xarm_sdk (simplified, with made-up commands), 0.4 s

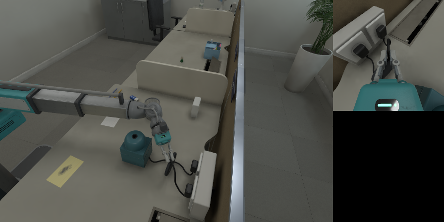R 57 -931 120, -70 -58 -41, -63 78 -2, 5. Camera -314 -1021 697, 72 21 -67, 31 -95 3
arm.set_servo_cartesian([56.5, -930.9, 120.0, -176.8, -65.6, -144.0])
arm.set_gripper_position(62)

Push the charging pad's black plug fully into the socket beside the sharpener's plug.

arm.set_servo_cartesian([57.5, -931.0, 128.0, -175.6, -68.2, -145.6])
arm.set_gripper_position(5)
